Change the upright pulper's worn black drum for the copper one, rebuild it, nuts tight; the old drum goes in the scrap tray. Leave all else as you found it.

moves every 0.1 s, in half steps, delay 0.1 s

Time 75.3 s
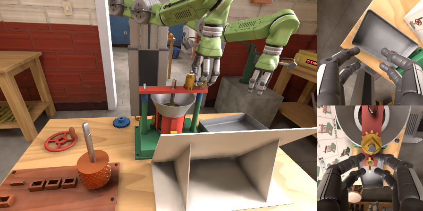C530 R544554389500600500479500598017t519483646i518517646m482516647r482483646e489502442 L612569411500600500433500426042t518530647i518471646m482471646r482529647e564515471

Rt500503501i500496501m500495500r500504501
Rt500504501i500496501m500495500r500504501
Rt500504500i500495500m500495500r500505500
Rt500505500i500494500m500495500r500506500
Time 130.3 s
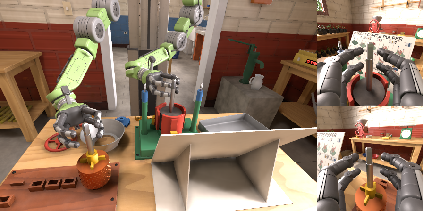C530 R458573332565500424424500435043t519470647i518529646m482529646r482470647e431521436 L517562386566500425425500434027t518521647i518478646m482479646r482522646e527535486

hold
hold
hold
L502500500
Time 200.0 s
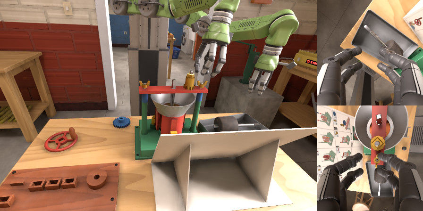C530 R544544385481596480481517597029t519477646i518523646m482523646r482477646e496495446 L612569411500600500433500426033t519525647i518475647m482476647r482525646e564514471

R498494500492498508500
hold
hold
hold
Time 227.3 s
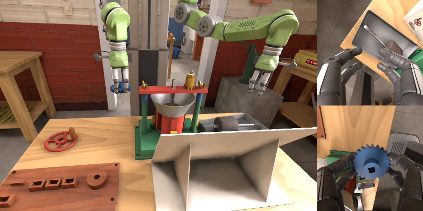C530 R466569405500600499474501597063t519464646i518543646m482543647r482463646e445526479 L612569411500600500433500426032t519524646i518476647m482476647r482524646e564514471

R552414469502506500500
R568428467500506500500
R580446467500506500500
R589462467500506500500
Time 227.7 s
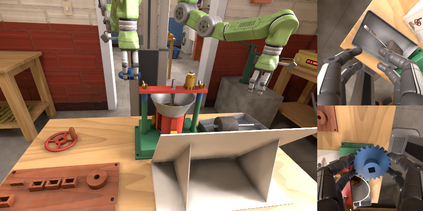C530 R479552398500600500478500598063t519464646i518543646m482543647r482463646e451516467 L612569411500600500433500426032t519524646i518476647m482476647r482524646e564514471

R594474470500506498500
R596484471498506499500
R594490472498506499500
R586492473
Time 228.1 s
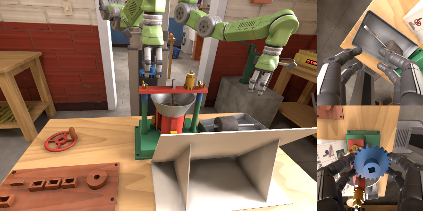C530 R500548391499600500483500598063t519464646i518543646m482543647r482463646e461511455 L612569410500600500433500426032t519524646i518476647m482476647r482524646e564514471

R575494478500504498500
R562496483
R546494487498502499500
R529494491498502499500
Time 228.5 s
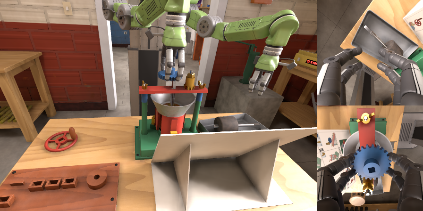C530 R516548386499600501485499599063t519464646i518543646m482543647r482463646e472509446 L612569410500600500433500426032t519524646i518476647m482476647r482524646e564514471

R510496498
hold
hold
hold
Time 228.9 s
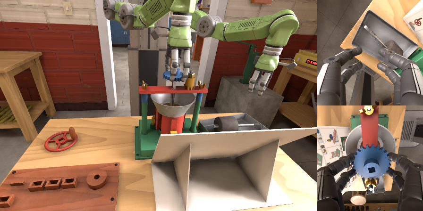C530 R518547385500600500486500599063t519464646i518543646m482543647r482463646e475508444 L612569411500600500433500426032t519524646i518476647m482476647r482524646e564514471

hold
hold
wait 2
R496502501500502500500
R498510499500504500500
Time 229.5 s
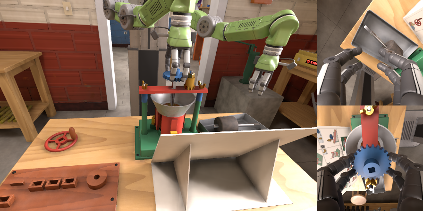C530 R518547385500600500486500599063t519464646i518543646m482543647r482463646e475508444 L612569410500600500433500426032t519524646i518476647m482476647r482524646e564514471

R498516499
R498514500e500504500
R497508503e500500502
Re500498500
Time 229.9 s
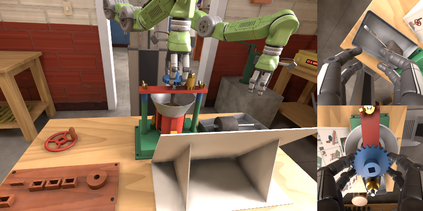C530 R518551384500600500488500599063t519464646i518543646m482543647r482463646e475510444 L612569410500600500433500426032t519524646i518476647m482476647r482524646e564514471

hold
hold
R499508502500488500500
R499518502500478500500
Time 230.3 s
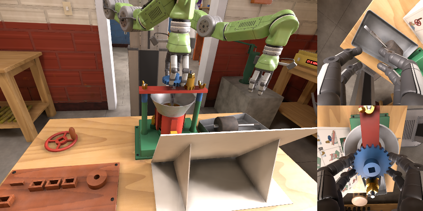C530 R518552384500600500488500599063t519464646i518543646m482543647r482463646e474510445 L612569411500600500433500426032t519524646i518476647m482476647r482524646e564514471

R499522502500482498500
R497520503
R497514503
Rt499520496i501462491m501479497r501532491
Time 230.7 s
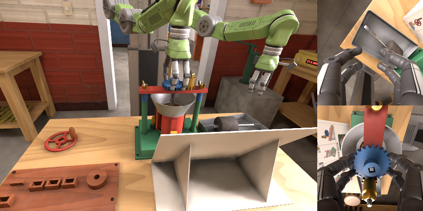C530 R518557384500600500476500597063t519464646i518543646m482542647r482463646e474513445 L612569411500600500433500426032t519524646i518476647m482476647r482524646e564514471

Ri501462491m501479497r501532491
Ri501462491m501479497r501532491
R497498503t500515497i501471494m501484498r501525494
Rt500505499i500490499m500495500r500509499
Rt500499500i500501500m500501500r500499500
Rt500499500i500501500m500501500
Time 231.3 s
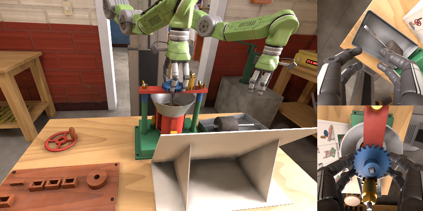C530 R518557384500600500477500597066t519462646i518545646m482544647r482461646e474513445 L612569411500600500433500426032t519524646i518476647m482476647r482524646e564514471

Rt500498500i500501500m500501500r500498500
Rt500498500i500502500m500502500r500498500
Rt500493500i500505500m500505500r500494500
Rt500487500i500510500m500511500r500488500
Rt500488500r500489500
Ri500504500m500505499
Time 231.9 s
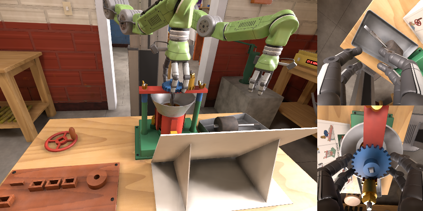C530 R518557384500600500477500597080t519454646i518551646m482550647r482454647e474513445 L612569411500600500433500426032t519524646i518476647m482476647r482524646e564514471

Ri500499500m500499499
hold
Rm500499500
R499488502500504500500
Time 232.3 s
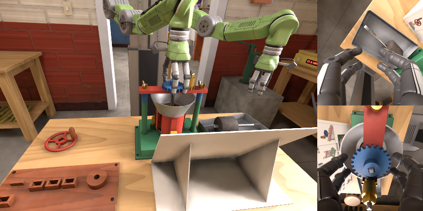C530 R518557384500600500477500597091t519447646i518554646m482553646r482448646e474513445 L612569411500600500433500426032t519524646i518476647m482476647r482524646e564514471

R499476502500508500500
R498466500500512500500
R497466503500514500500
R497476503
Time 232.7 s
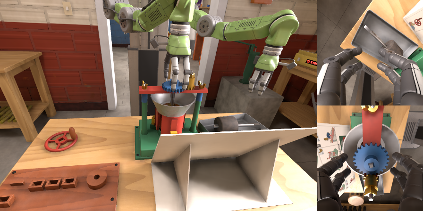C530 R518552384500600500483500599090t519447646i518553646m482553646r482448646e474511445 L612569411500600500433500426032t519524646i518476647m482476647r482524646e564514471

hold
R498498500
R498498500
R496496501t500503500i500497500m500497500r500503500 L494500501
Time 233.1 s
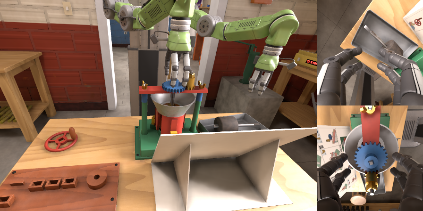C530 R518550384500600500486500599090t519447646i518553646m482553646r482447646e474510444 L612569411500600500433500426032t519524646i518476647m482476647r482524646e564514471

R486490501t500508500i500491500m500491500r500509500 L479506505500494500500
R471482499t500511500i500488500m500488500r500512500 L459514510500488500500
R448484496500502500500t500509500i500488500m500488500r500512500 L438522515500482500500
R427492495t500506500i500488500m500488500r500512500 L420530517500476500500
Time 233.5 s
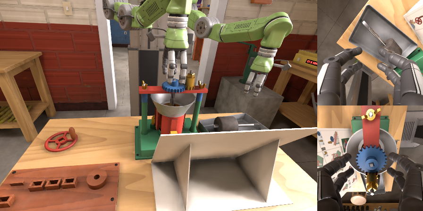C530 R515548384500600500486500599072t519456646i518544646m482544646r482457646e473509445 L607572412500600500438500422032t519524646i518476647m482476647r482524646e561516473

R407498491t500504500i500488500m500488500r500512500 L410536519500472500500
R394498488t500506500i500489500m500489500r500510500 L406538520500472500500
R388500487t500510500i500495500m500495500r500505500 L406538520500470500500
R389502489t500501500 L406538520500470500500
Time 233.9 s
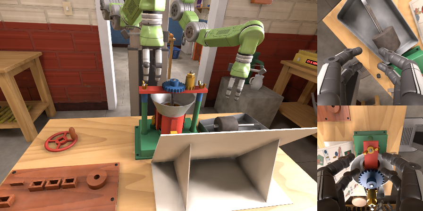C530 R494548381501600500486500599051t519463646i518531647m482531647r482470647e464509447 L587580415501600500455500411032t519524646i518476647m482476647r482524646e551522482

R389504489t500506499i500489498m500489498r500511498 L404534521499470502500
R389510489t500502500i500498500m500498500r500502500 L405530523499470502500
R391520491t500505500 L403524523500470502500
R393528492t500502500i500499500m500499500r500500501 L403518523500470502500
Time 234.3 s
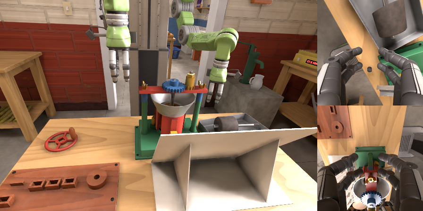C530 R470549378501600500486500599040t519469646i518525646m482525646r482475646e453510449 L567587420501600500476500403032t519524646i518476647m482476647r482524646e544528492

R395536492t500509498i500486496m500486496r500513496 L407510522500472500500
R398544493t500502500i500502500m500502500r500498500 L412508521500474502500
R403552496r500495501 L414512520500474502500
R407560499 L414520520500474502500
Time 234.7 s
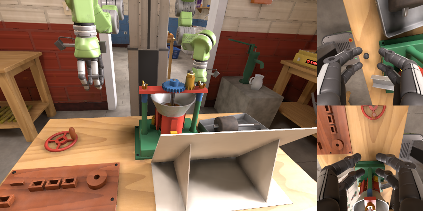C530 R448558377501600500486500599032t519474646i518522645m482522645r482478645e445514451 L547590424501600500497500400032t519524646i518476647m482476647r482524646e541530500

R412566500e473512508 L422538518499478502500
R414568500e474514504 L438558515499482502500e502510508
R416570501e486512501 L462570511500488502500e502520501
R416572501 L481568507500494502500
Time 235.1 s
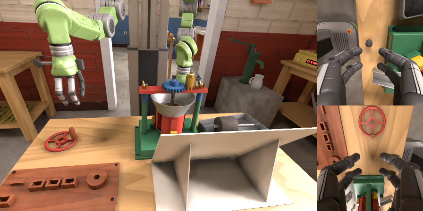C530 R428573376501600501486499599039t519473646i518528646m482528646r482473647e439518452 L531600427501600500512500401032t519524646i518476647m482476647r482524646e541532504

R422576500 L494542501
R430580498 L500514500498498500500
R445590501 L500500502
R457592502
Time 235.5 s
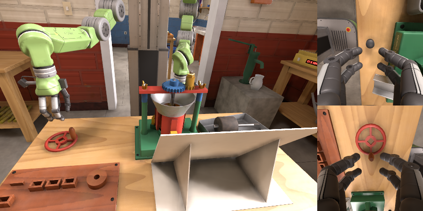C530 R412590376501600501486499599039t519473646i518528646m482528646r482473647e433522450 L530607428500600500514500401032t519524646i518476647m482476647r482524646e541535503

R476586502
R490572500
R499542502
hold
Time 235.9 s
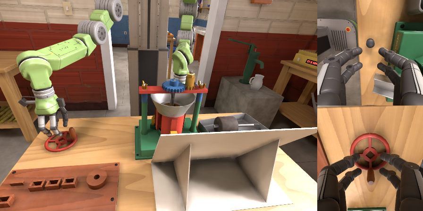C530 R407608376501600501486499599039t519473646i518528646m482528646r482473647e430525447 L530607428500600500514500401032t519524646i518476647m482476647r482524646e542535504

hold
hold
R502498501
hold
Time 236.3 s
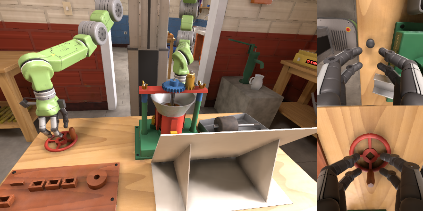C530 R407608376500600500486500599039t519473646i518528646m482528646r482473647e430526447 L530607428500600500514500401032t519524646i518476647m482476647r482524646e542535504

L502500501
L504500501
hold
L500500502
hold
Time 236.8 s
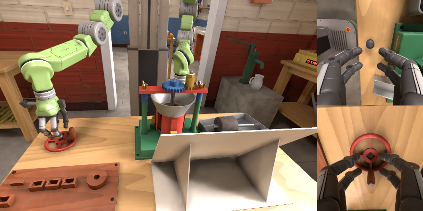C530 R407608376500600500486500599039t519473646i518528646m482528646r482473647e430526447 L530607428500600500514500401032t519524646i518476647m482476647r482524646e541535504

R500502502
R500516502
R500534502
R500542502
R500540502
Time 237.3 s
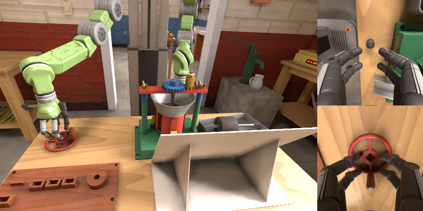C530 R407612376500600500486500599039t519473646i518528646m482528646r482473647e430526446 L530607428500600500514500401032t519524646i518476647m482476647r482524646e541535504

R500534502
R500524502
R501512504
hold
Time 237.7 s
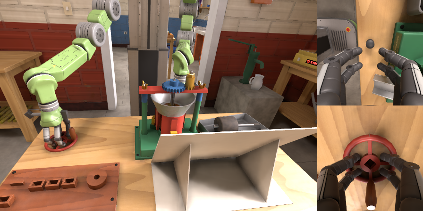C530 R407620376500600500486500599039t519473646i518528646m482528646r482473647e429527443 L530607428500600500514500401032t519524646i518476647m482476647r482524646e541535504

hold
Rt500504500i500496500m500496500r500505500
hold
R500500502t500504500i500496500m500496500r500505500
